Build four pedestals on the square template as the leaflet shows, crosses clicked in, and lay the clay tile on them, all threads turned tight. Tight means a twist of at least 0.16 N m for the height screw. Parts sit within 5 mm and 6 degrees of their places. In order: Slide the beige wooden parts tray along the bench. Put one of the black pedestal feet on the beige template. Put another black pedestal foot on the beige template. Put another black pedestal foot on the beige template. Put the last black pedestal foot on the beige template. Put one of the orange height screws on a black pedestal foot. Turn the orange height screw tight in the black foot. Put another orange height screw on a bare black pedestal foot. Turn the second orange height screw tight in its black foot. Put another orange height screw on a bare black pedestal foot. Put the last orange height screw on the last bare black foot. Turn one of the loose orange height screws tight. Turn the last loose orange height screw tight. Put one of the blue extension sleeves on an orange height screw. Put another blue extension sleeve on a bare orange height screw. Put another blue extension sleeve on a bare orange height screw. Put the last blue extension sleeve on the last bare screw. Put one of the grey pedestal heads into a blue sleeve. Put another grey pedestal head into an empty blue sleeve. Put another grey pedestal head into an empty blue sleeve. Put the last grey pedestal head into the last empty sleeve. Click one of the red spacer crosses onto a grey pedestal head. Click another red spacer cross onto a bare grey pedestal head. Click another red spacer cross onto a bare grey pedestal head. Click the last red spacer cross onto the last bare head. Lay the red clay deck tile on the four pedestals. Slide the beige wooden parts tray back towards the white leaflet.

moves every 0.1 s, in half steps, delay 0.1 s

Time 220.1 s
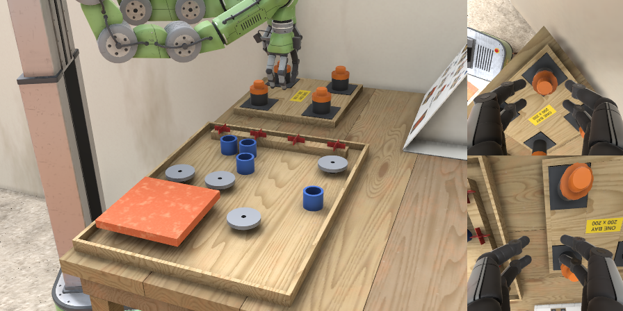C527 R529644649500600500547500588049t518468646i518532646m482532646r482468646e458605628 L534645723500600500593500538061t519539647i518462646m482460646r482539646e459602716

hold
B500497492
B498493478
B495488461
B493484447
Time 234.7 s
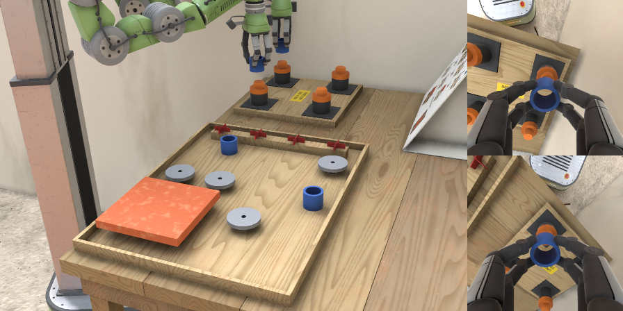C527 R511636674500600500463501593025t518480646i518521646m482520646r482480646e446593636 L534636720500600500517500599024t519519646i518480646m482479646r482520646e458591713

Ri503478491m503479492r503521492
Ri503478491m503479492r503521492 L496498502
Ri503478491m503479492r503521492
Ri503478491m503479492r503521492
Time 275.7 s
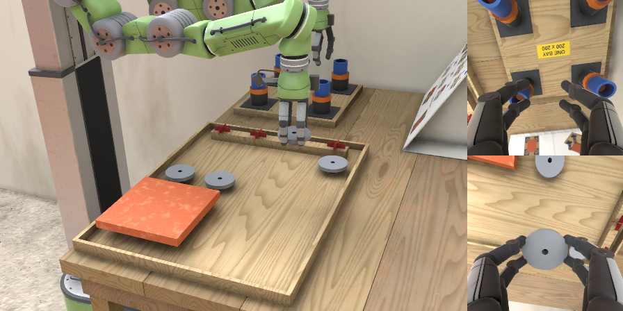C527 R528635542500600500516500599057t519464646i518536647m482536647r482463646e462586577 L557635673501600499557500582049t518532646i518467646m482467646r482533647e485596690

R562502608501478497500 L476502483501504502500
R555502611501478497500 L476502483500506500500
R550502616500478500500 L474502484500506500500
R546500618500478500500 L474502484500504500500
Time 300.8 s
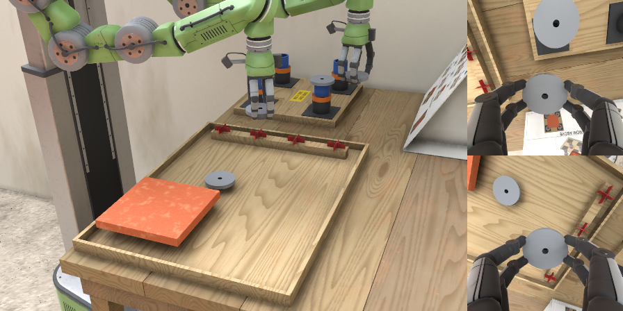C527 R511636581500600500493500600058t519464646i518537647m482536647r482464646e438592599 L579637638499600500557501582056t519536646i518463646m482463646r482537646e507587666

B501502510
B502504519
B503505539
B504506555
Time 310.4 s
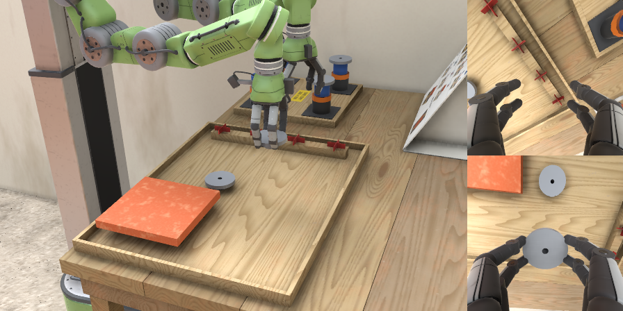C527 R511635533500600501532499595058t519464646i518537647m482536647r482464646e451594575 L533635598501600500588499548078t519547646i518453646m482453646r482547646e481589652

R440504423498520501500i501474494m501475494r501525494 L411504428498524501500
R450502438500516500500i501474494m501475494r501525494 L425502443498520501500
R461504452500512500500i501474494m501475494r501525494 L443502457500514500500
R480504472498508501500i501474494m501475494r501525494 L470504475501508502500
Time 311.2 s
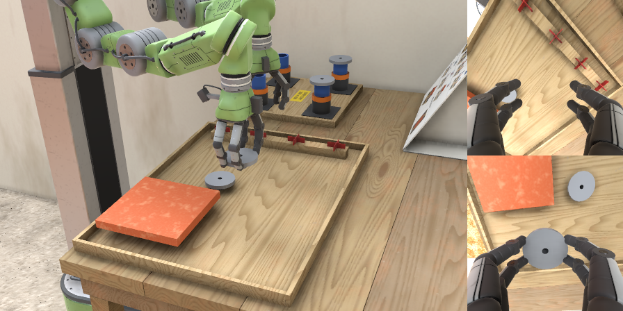C527 R496635514500600500548500588058t519464646i518537647m482536647r482464646e444593567 L510635581500600500596500530078t519547646i518453646m482453646r482547646e470588644

Ri501474494m501475494r501525494 B497494497
Ri501474494m501475494r501525494 B492483490
Ri501474494m501475494r501525494 B486469484
Ri501474494m501475494r501525494 B481458479
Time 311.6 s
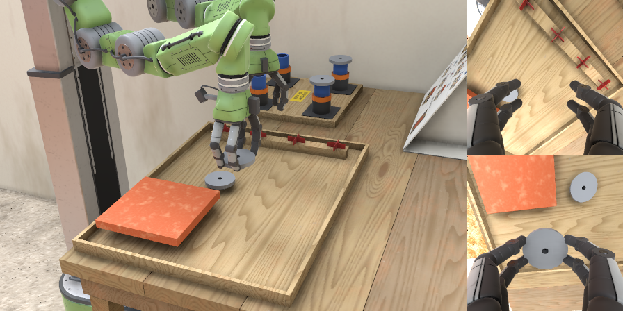C527 R493635512500600499549501587058t519464646i518537647m482536647r482464646e441593564 L508635579499600499596501529078t519547646i518453646m482453646r482547646e468588641

Ri501474494m501475494r501525494 B477454476
Ri501474494m501475494r501525494 B477457476
Ri501474494m501475494r501525494 B481466481
Ri501474494m501475494r501525494 B488480488
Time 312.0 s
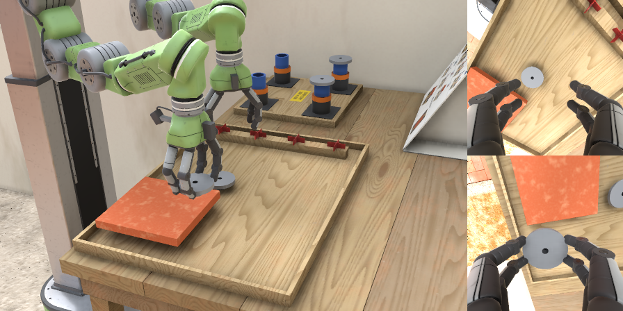C527 R470637489500600500554500584058t519464646i518537647m482536647r482464646e421594548 L489636554500600501597500523078t519547646i518453646m482453646r482547646e453588623

Ri501474494m501475494r501525494
Ri501474494m501475494r501525494
Ri501474494m501475494r501525494
Ri501474494m501475494r501525494
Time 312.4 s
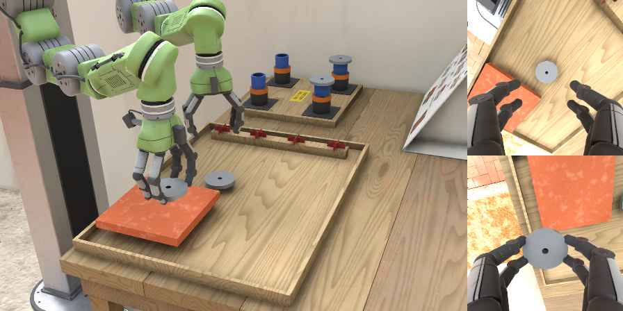C527 R462635486500600500556500583058t519464646i518537647m482536647r482464646e415593544 L483635551500600500598500521078t519547646i518453646m482453646r482547646e448588619

Ri501474494m501475494r501525494
Ri501474494m501475494r501525494
Ri501474494m501475494r501525494
R501494506500500500500i501474494m501475494r501525494
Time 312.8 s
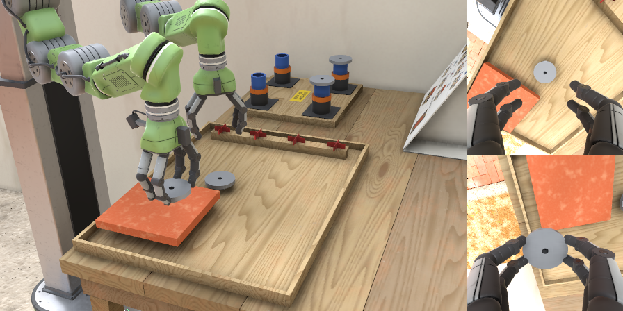C527 R462636486500600500556500583058t519464646i518537647m482536647r482464646e415593544 L483635550500600500598500521078t519547646i518453646m482453646r482547646e448588618

R506496508i501474494m501475494r501525494
Ri501474494m501475494r501525494
R498498501i501474494m501475494r501525494
Ri501474494m501475494r501525494 L495508503
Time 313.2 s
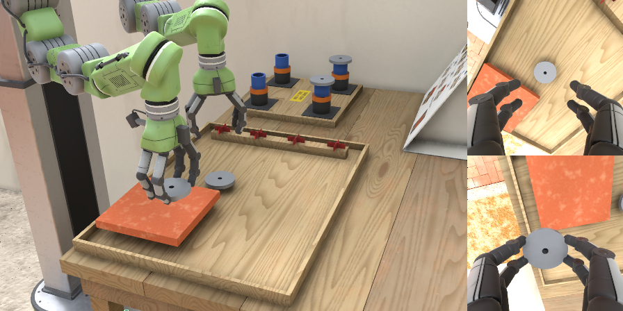C527 R463636486500600500556500583058t519464646i518537647m482536647r482464646e415593544 L483635551500600500598500521078t519547646i518453646m482453646r482547646e448588618

Ri501474494m501475494r501525494 L495520507
Ri501474494m501475494r501525494 L497538508
Ri501474494m501475494r501525494 L501550506
Ri501474494m501475494r501525494 L500558504
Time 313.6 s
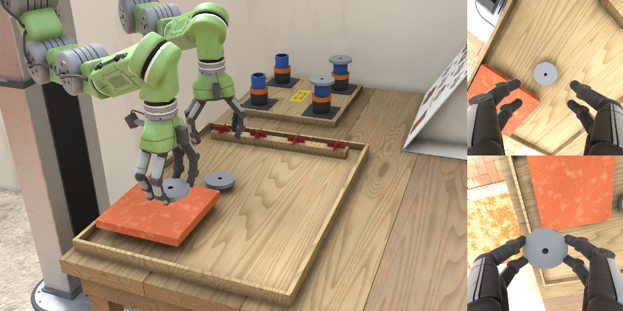C527 R462635486500600500556500583058t519464646i518537647m482536647r482464646e415593544 L482640551500600500598500521078t519547646i518453646m482453646r482547646e448591619

Ri501474494m501475494r501525494 L500556504
Ri501474494m501475494r501525494 L499546503
R497496504i501474494m501475494r501525494 L497534504
Ri501474494m501475494r501525494 L497516504
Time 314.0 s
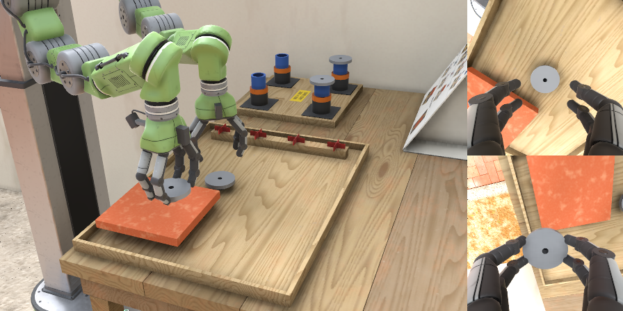C527 R463636486500600500556500583058t519464646i518537647m482536647r482464646e415593544 L483651551499600501598500521078t519547646i518453646m482453646r482547646e448597620

Ri501474494m501475494r501525494 L497506504
Ri501474494m501475494r501525494
Ri501474494m501475494r501525494
Ri501474494m501475494r501525494
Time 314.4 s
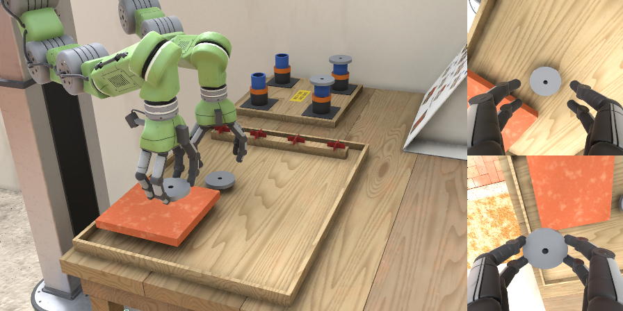C527 R463635486500600500556500583058t519464646i518537647m482536647r482464646e415593544 L483654551500600500598500521078t519547646i518453646m482453646r482547646e448598620

Ri501474494m501475494r501525494
Ri501474494m501475494r501525494
Ri501474494m501475494r501525494
Ri501474494m501475494r501525494
Ri501474494m501475494r501525494
Ri501474494m501475494r501525494
Ri501474494m501475494r501525494
Ri501474494m501475494r501525494 L498496505
Ri501474494m501475494r501525494 L497494508
Ri501474494m501475494r501525494
Ri501474494m501475494r501525494
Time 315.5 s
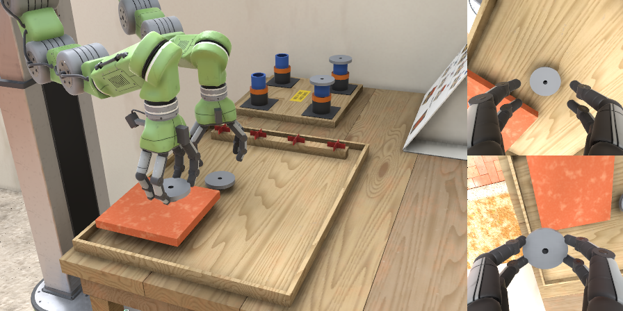C527 R463635486500600500556500583058t519464646i518537647m482536647r482464646e415593544 L483653552500600500598500521078t519547646i518453646m482453646r482547646e447599620

Ri501474494m501475494r501525494
Ri501474494m501475494r501525494
Ri501474494m501475494r501525494 L499500503
Ri501474494m501475494r501525494 L499520503
Ri501474494m501475494r501525494 L498544501
Ri501474494m501475494r501525494 L498556501
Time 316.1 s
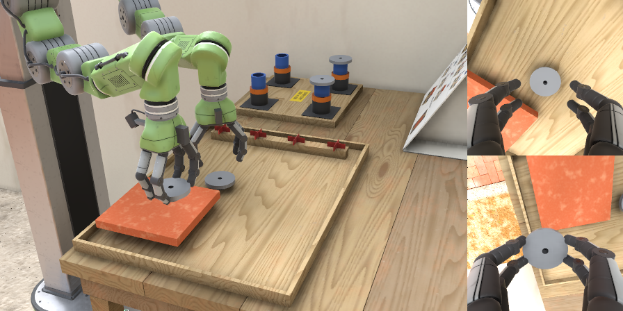C527 R463635486500600500556500583058t519464646i518537647m482536647r482464646e415593544 L483655552500600500598500521078t519547646i518453646m482453646r482547646e447599620

Ri501474494m501475494r501525494 L498552501t500498500i500502500m500502500r500498500
Ri501474494m501475494r501525494 L497544504t500494500i500505500m500506500r500495500
Ri501474494m501475494r501525494 L497536504
Ri501474494m501475494r501525494 L497520504t500495500i500505500m500505500r500495500
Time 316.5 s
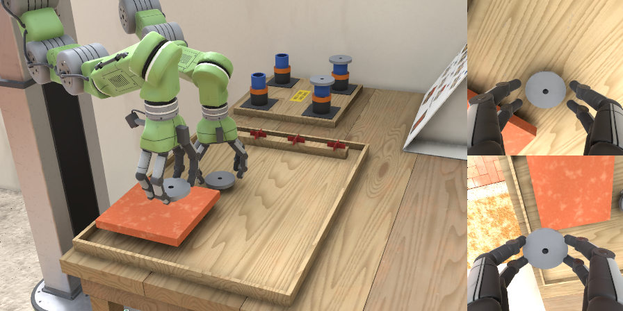C527 R463635486500600500556500583058t519464646i518537647m482536647r482464646e415593544 L482666551500600501598500521075t519545646i518454646m482454646r482545646e447603620

Ri501474494m501475494r501525494 L499506503t500495500i500505500m500505500r500495500
Ri501474494m501475494r501525494 Lt500495500i500505500m500505500r500495500
Ri501474494m501475494r501525494 Lt500495500i500505500m500505500r500495500
Ri501474494m501475494r501525494 Lt500501500i500505500m500500501r500495500
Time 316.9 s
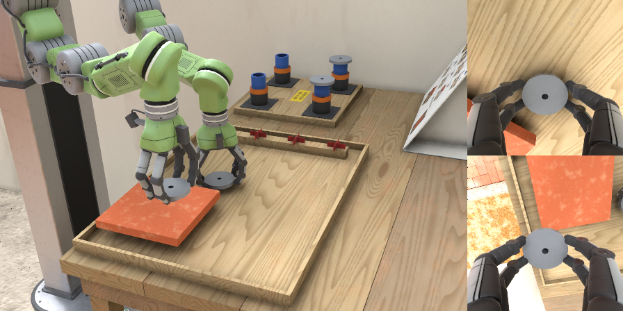C527 R463635486500600500556500583058t519464646i518537647m482536647r482464646e415593544 L482669551500600500598500521063t519539646i518460646m482460646r482540646e447604620

Ri501474494m501475494r501525494 Lt500498500i500502500m500503500r500498500
Ri501474494m501475494r501525494 L498496505t500491499i500512499m500514499r500488499
Ri501474494m501475494r501525494 L498480505t500483497i500522496m500524495r500479496
R497496504i501474494m501475494r501525494 L499458503t500481496i500527494m500528494r500473494
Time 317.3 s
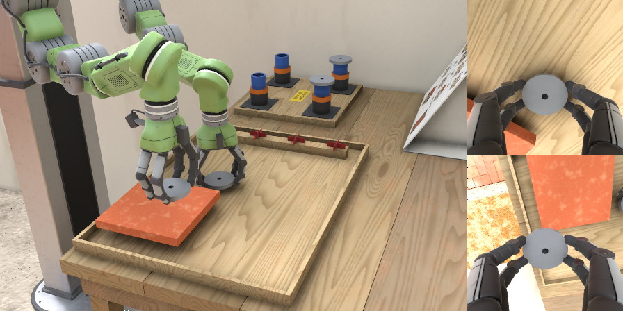C527 R463635486500600500556500583058t519464646i518537647m482536647r482464646e415593544 L482669552500600500598500521060t519538646i518462647m482460647r482538647e447604621

Ri501474494m501475494r501525494 L499426503i500525494
R500496504i501474494m501475494r501525494 L499404503
R511496519500496500500i501474494m501475494r501525494 L512390512500498500500
R528496535500490500500i501474494m501475494r501525494 L529390523500494500500
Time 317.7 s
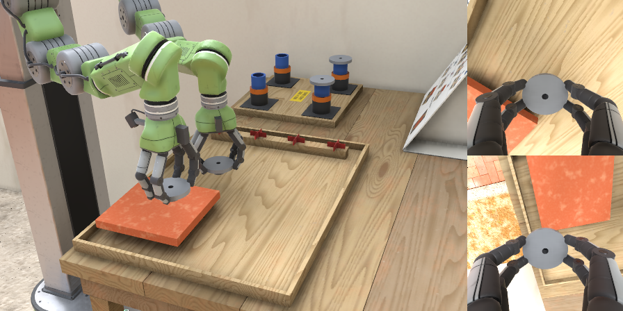C527 R463635486500600500556500583058t519464646i518537647m482536647r482464646e415593544 L482656552500600500598500521057t519537646i518464646m482462646r482537647e447600621

R550498560500484500500i501474494m501475494r501525494 L551406540500488500500
R565498582500478500500i501474494m501475494r501525494 L567430554503486501500
R571498599500474500500i501474494m501475494r501525494 L576460565503484501500
R572496607500472500500t500517496i501474494m501475494r501525494 L579482570500482500500
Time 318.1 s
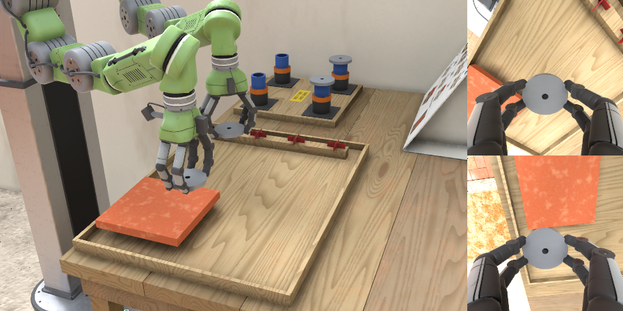C527 R472635497500600500547500588058t519464646i518537647m482536647r482464646e419594549 L492637558500600500596500527057t519537646i518464646m482462646r482537647e452592623

R568496611499472498500 L577496576500480500500
R561498615499472498500 L574496578500482500500
R554498619500472500500i501474494m501475494r501525494 L568498580502482499500
R548498621500472500500i501474494m501475494r501525494 L566498581502482499500
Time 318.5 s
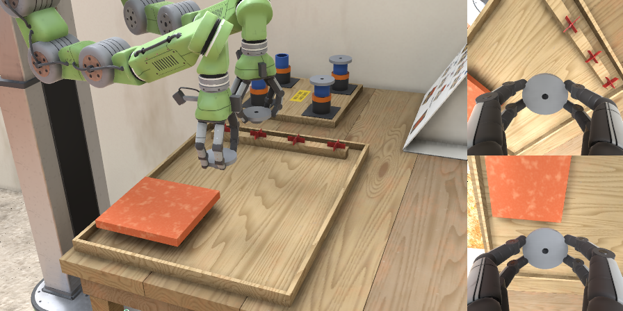C527 R487635519500600499528501596058t519464646i518537647m482536647r482464646e424595560 L508635573499600500592501540057t519537646i518464646m482462646r482537647e460591630

R542498622502472499500i501474494m501475494r501525494 L564498585502482499500
R536498623502472499500i501474494m501475494r501525494 L560498586500482500500
R529496624502472499500i501474494m501475494r501525494 L555498589500482500500
R521498625500472500500i501474494m501475494r501525494 L551498591500480500500
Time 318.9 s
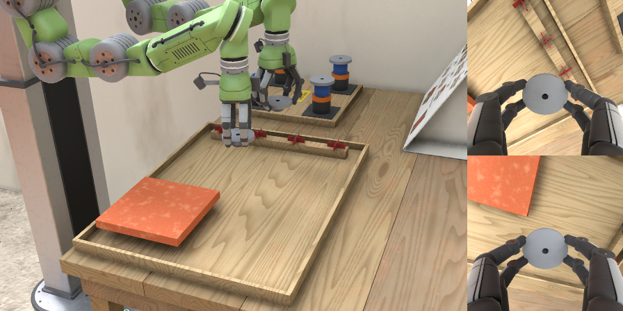C527 R496635544500600499508501600058t519464646i518537647m482536647r482464646e427596571 L522635590499600500586500551057t519537646i518464646m482462646r482537647e465592639

R515498626500472500500i501474494m501475494r501525494 L549498592502480499500
R510498624500472500500i501474494m501475494r501525494 L545498592502482499500
R504498618502474499500i501474494m501475494r501525494 L540498590502482499500
R496500611503474501500i501474494m501475494r501525494 L532498584499484498500
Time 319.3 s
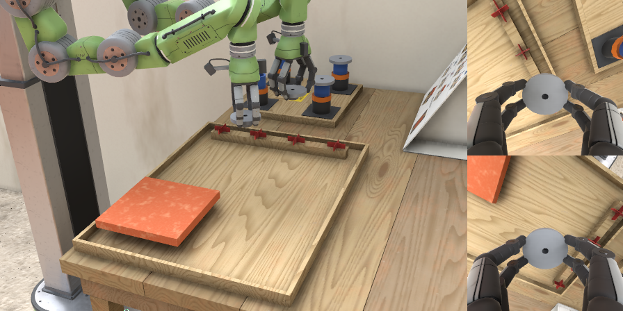C527 R500635570501600499488501599058t519464646i518537647m482536647r482464646e427597582 L533635609499600500578500563057t519537646i518464646m482462646r482537647e470593648

R493498590503478501500i501474494m501475494r501525494 L524498571499486498500
R493498568502484499500i501474494m501475494r501525494 L517498552502490499500
R493500537502492499500i501474494m501475494r501525494 L508498530502494499500
R495498513i501474494m501475494r501525494
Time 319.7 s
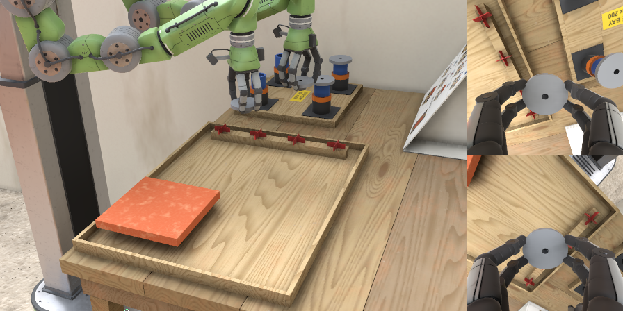C527 R500635590500600499472501596058t519464646i518537647m482536647r482464646e426597590 L539635624500600500571500570057t519537646i518464646m482462646r482537647e472594655

Ri502474494m502475494r502525494e497478499 Le503484501
Ri502474494m502475494r502525494
R496498497500500500500i502474494m502475494r502525494
Ri502474494m502475494r502525494
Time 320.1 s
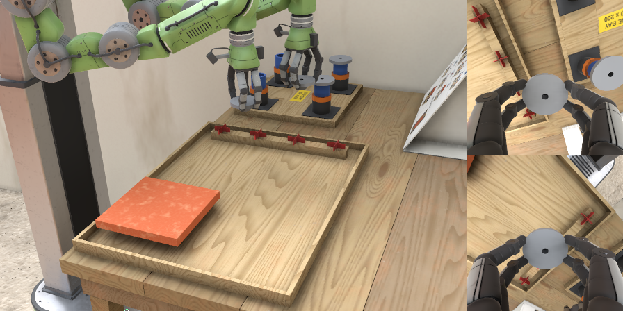C527 R500635591500600500471500596058t519464646i518537647m482536647r482464646e425595591 L540635625500600500570500571057t519537646i518464646m482462646r482537647e471593656

Ri502474494m502475494r502525494
Ri502474494m502475494r502525494 L498498501
R496498500i502474494m502475494r502525494
R493496499i502474494m502475494r502525494 L497498499
R491494500i502474494m502475494r502525494
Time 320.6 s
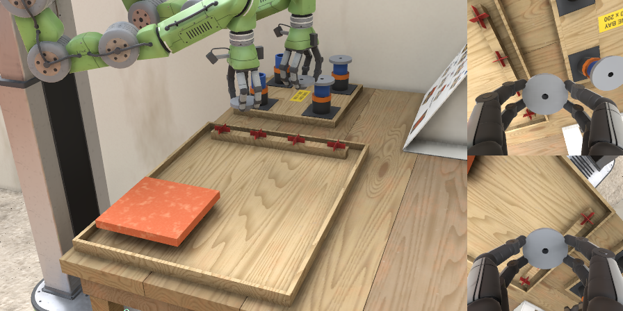C527 R500635591500600500471500596058t519464646i518537647m482536647r482464646e425595591 L540635625500600500570500571057t519537646i518464646m482462646r482537647e471593656

R491496500i502474494m502475494r502525494
Ri502474494m502475494r502525494
Ri502474494m502475494r502525494 L497498499
Ri502474494m502475494r502525494
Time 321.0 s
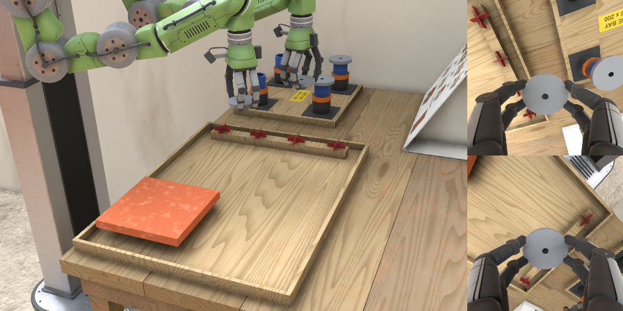C527 R499635591500600500471500596058t519464646i518537647m482536647r482464646e424595591 L540635625500600500570500571057t519537646i518464646m482462646r482537647e471593656

R497498499i502474494m502475494r502525494
Ri502474494m502475494r502525494 B499502504
Ri502474494m502475494r502525494 B499507516
Ri502474494m502475494r502525494 B498514532
Ri502474494m502475494r502525494 B496520548
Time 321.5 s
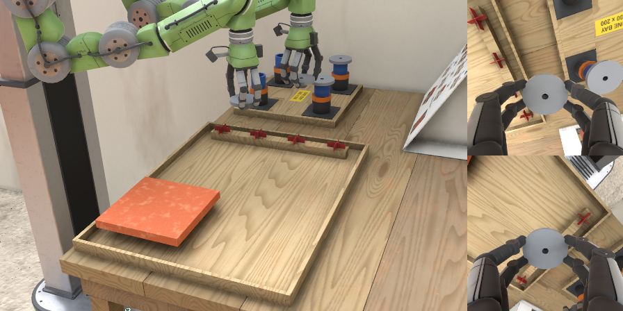C527 R500635595501600500468500595058t519464646i518537647m482536647r482464646e425595593 L540635630500600501568499573057t519537646i518464646m482462646r482537647e471593658

Ri502474494m502475494r502525494 B494526560
Ri502474494m502475494r502525494 L498498510498500501500 B494530568
Ri502474494m502475494r502525494 B493531572
Ri502474494m502475494r502525494 B493531572
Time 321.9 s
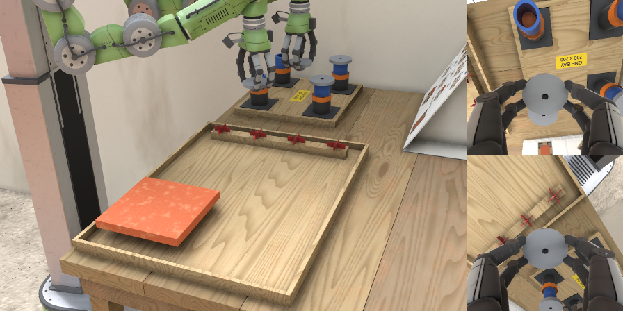C527 R509634630500600500452500588058t519464646i518537647m482536647r482464646e435595611 L542635671500600500554500584057t519537646i518464646m482462646r482537647e470593683

Ri502474494m502475494r502525494 Li501525494m501526494r501474494 B493529568
Ri502474494m502475494r502525494 Li501525494m501526494r501474494 B495525559
Ri502474494m502475494r502525494 Li501525494m501526494r501474494 B496519546
Ri502474494m502475494r502525494 Li501525494m501526494r501474494 B498513531
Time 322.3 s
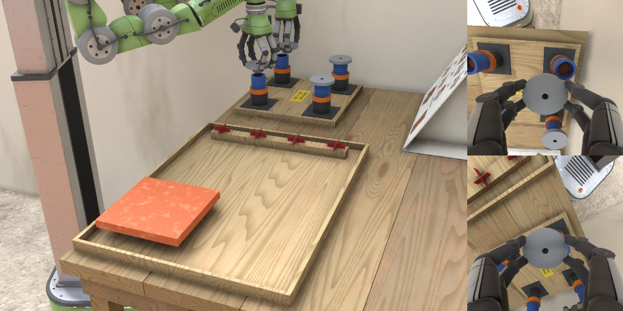C527 R511634667500600500437501577058t519464646i518537647m482536647r482464646e442595635 L536635713500600499538501593057t519537646i518464646m482462646r482537647e462593713

Ri502474494m502475494r502525494 Li501525494m501526494r501474494 B499506515
Ri502474494m502475494r502525494 Li501525494m501526494r501474494
Ri502474494m502475494r502525494 Li501525494m501526494r501474494
Ri502474494m502475494r502525494 Li501525494m501526494r501474494
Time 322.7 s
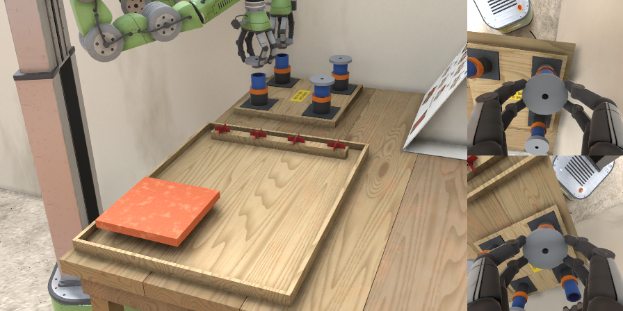C527 R511635674500600500434500575058t519464646i518537647m482536647r482464646e444595642 L534635721500600500534500594057t519537646i518464646m482462646r482537647e459593721

Ri502474494m502475494r502525494 Li501525494m501526494r501474494
Ri502474494m502475494r502525494 Li501525494m501526494r501474494
Ri502474494m502475494r502525494 Li501525494m501526494r501474494
Ri502474494m502475494r502525494 Li502525494m502526494r502474494
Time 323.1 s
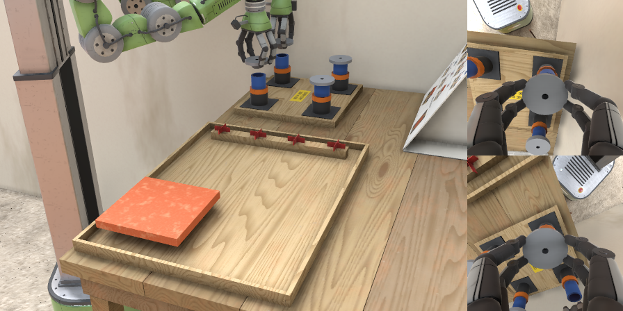C527 R511634674500600500434500575058t519464646i518537647m482536647r482464646e444595642 L534635721500600500534500594057t519537646i518464646m482462646r482537647e459593720

Ri502474494m502475494r502525494 Li502525494m502526494r502474494
Ri502474494m502475494r502525494 Li502525494m502526494r502474494
Ri502474494m502475494r502525494 Li502525494m502526494r502474494
R500504500i502474494m502475494r502525494 L497500499i502525494m502526494r502474494
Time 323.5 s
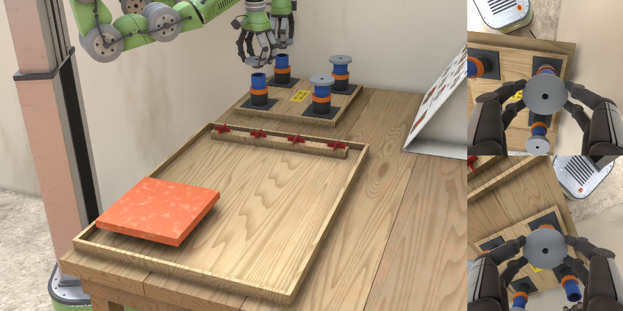C527 R511635673500600500434500575058t519464646i518537647m482536647r482464646e444595642 L534635721500600500534500594057t519537646i518464646m482462646r482537647e459593721

R504520503i502474494m502475494r502525494 L496510500i502525494m502526494r502474494
R504528503i502474494m502475494r502525494 L494518501i502525494m502526494r502474494
R503518501i502474494m502475494r502525494 L496522500i502525494m502526494r502474494
R499504498i502474494m502475494r502525494 L497518499t499483497i502525494m502526494r502474494
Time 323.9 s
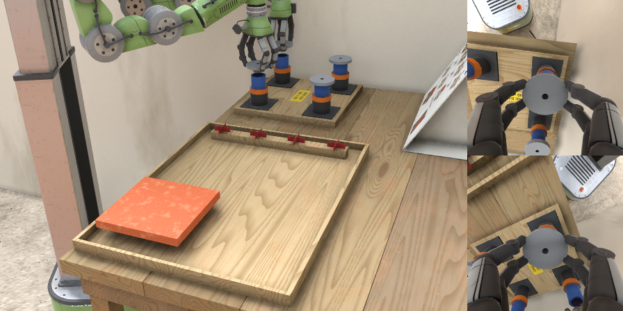C527 R512639674500600500434500575058t519464646i518537647m482536647r482464646e444597642 L534638721500600500534500594057t519537646i518464646m482462646r482537647e459595721

Ri502474494m502475494r502525494 Li502525494m502526494r502474494
Ri502474494m502475494r502525494 Li502525494m502526494r502474494
R497498499i502474494m502475494r502525494 Li502525494m502526494r502474494
Ri503474494m503475494r502525494 Li502525494m502526494r502474494
Ri503474494m503475494r503525494 Li502525494m502526494r502474494
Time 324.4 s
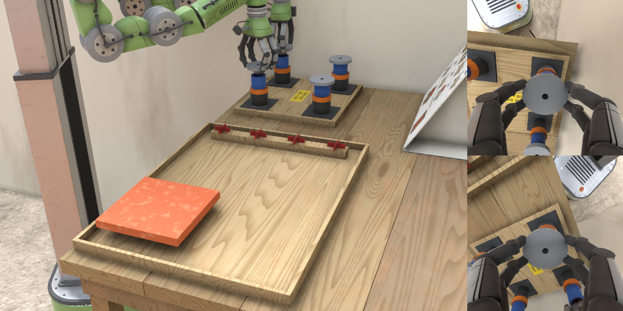C527 R512639674500600500434500575058t519464646i518537647m482536647r482464646e444598642 L534640721500600500534500594057t519537646i518464646m482462646r482537647e459596721

Ri503474494m503475494r503525494 Li502525494m502526494r502474494
Ri503474494m503475494r503525494 Li502525494m502526494r502474494
Ri503474494m503475494r503525494 Li502525494m502526494r502474494
Ri503474494m503475494r503525494 Li502525494m502526494r502474494
Rt499517497i503474494m503475494r503525494 Li502525494m502526494r502474494
R498500501i503474494m503475494r503525494 L496500500i502525494m502526494r502474494
R495506504i503474494m503475494r503525494 L495504504i502525494m502526494r502474494
R495508507i503474494m503475494r503525494 L496506506i502525494m502526494r502474494
R495508504t499517496i503474494m503475494r503525494 L497504504i502525494m502526494r502474494
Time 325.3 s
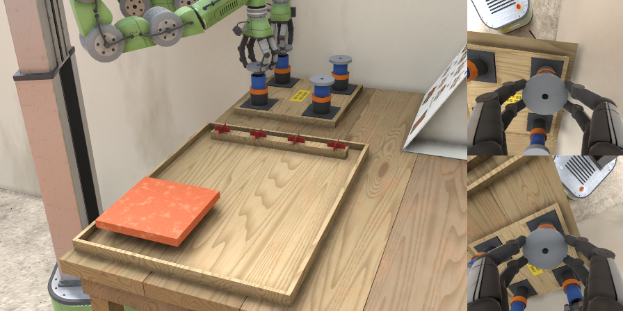C527 R512640675500600500434500575058t519464646i518537647m482536647r482464646e444598643 L533641722500600500534500594057t519537646i518464646m482462646r482537647e458597721

R498506501i503474494m503475494r503525494 L497506499i502525494m502526494r502474494
R497510499i503474494m503475494r503525494 L497510499i502525494m502526494r502474494
R497514499i503474494m503475494r503525494 L497514499i502525494m502526494r502474494
R497516499i503474494m503475494r503525494 L497514499i502525494m502526494r502474494
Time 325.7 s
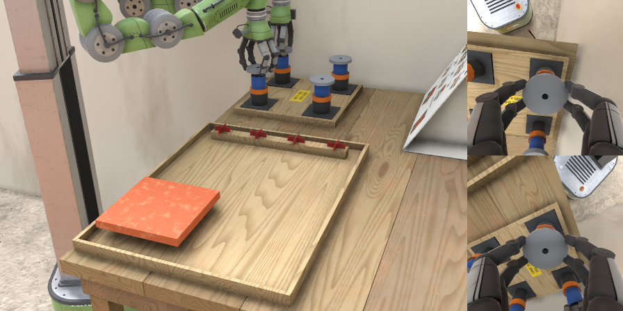C527 R512642675500600500434500575058t518464646i518537647m482536647r482464646e444599643 L533643722500600500534500594057t519537646i518464646m482462646r482537647e458598721

R499514498i503474494m503475494r503525494 L496514497i502525494m502526494r502474494
R499512498i503474494m503475494r503525494 L497510499i502525494m502526494r502474494
R497506499i503474494m503475494r503525494 L497506499i502525494m502526494r502474494
R497502499i503474494m503475494r503525494 L497502499i502525494m502526494r502474494
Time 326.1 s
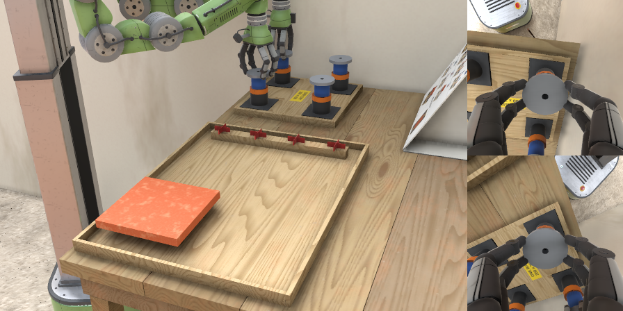C527 R512645675500600500434500575058t518464646i518537647m482536647r482464646e444602643 L533646722500600500534500594057t519537646i518464646m482462646r482537647e458600721

Ri503474494m503475494r503525494 Li502525494m502526494r502474494
Ri503474494m503475494r503525494 Li502525494m502526494r502474494
Ri503474494m503475494r503525494 Li502525494m502526494r502474494
Ri503474494m503475494r503525494 Li502525494m502526494r502474494
Ri503474494m503475494r503525494 Li502525494m502526494r502474494
Ri503474494m503475494r503525494 Li502525494m502526494r502474494
Ri503474494m503475494r503525494 Li502525494m502526494r502474494
Ri503474494m503475494r503525494 Li502525494m502526494r502474494
Ri503474494m503475494r503525494 Li502525494m502526494r502474494
Ri503474494m503475494r503525494 Li502525494m502526494r502474494
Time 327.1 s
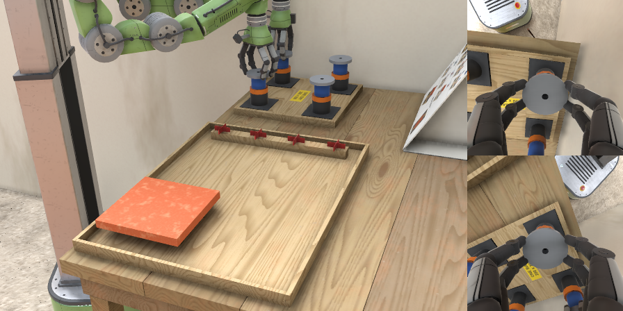C527 R512645675500600500434500575058t518464646i518537647m482536646r482464646e444602643 L533646722500600500534500594057t519537646i518464646m482462646r482537647e458600721

Ri503474494m503475494r502525494 Li502525494m502526494r502474494
Ri503474494m502475494r502525494 Li502525494m502526494r502474494
Ri502474494m502475494r502525494 Li502525494m502526494r502474494
Ri502474494m502475494r502525494 Li502525494m502526494r502474494
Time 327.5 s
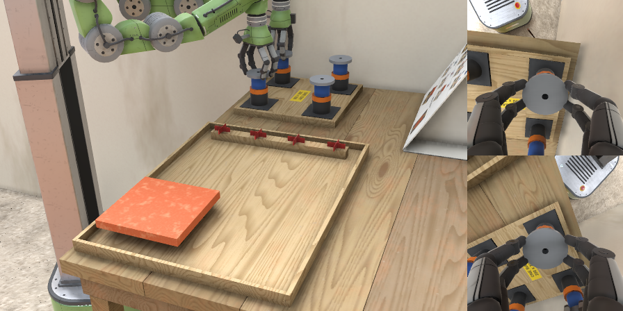C527 R512645675500600500434500575058t518464646i518537647m482536646r482464646e444602643 L533646722500600500534500594057t519537646i518464646m482462646r482537647e458600721

Ri502474494m502475494r502525494 Li502525494m502526494r502474494
Ri502474494m502475494r502525494 Li502525494m502526494r502474494
Rt499515497i502478495m502478495r502521495 L497500499t499485497i502521495m502522495r502478495
Rt500506499i501491499m501491499r501509499 Lt500494499i501509499m501510499r501491499
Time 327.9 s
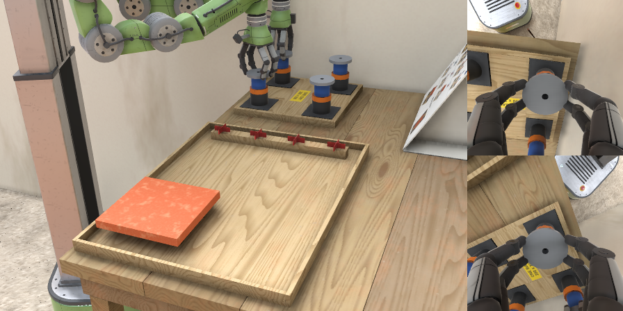C527 R512645675500600500434500575058t518464646i518537647m482536647r482464646e444602643 L533646722500600500534500594057t519537646i518464646m482462646r482537647e458600721

R497498499t500499500i500501500m500501500r500499500 L497498499t500501500i500499500m500499500r500501500
Rt500499500 Lt500501500
Rt500498500i500501500m500501500r500499500 Lt500501500i500498500m500499500r500501500
Rt500498500i500502500m500502500r500498500 Lt500502500i500498500m500498500r500502500
R497498499t500496500i500504500m500504500r500495500 Lt500504500i500495500m500496500r500504500
R497496499t500491500i500510500m500510500r500490500 L497496499t500509500i500491500m500491500r500509500
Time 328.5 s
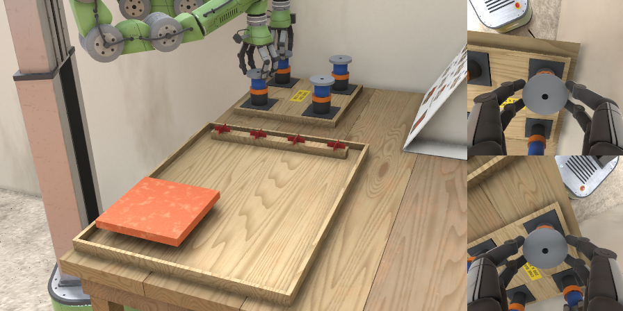C527 R512645675500600500434500575064t519460646i518540647m482539647r482461647e444602643 L533646722500600500534500594063t519540646i518461647m482459647r482540647e458600721

R497492499t500493500i500507500m500508500r500492500 L497492499t500507500i500493500m500493500r500507500
R497482499m500505500r500495500 L497480499m500497500
R499470498 L498470496t500498500i500502500m500502500r500498500
R506462479500506500500 L498462483t500491500i500508500m500508500r500492500
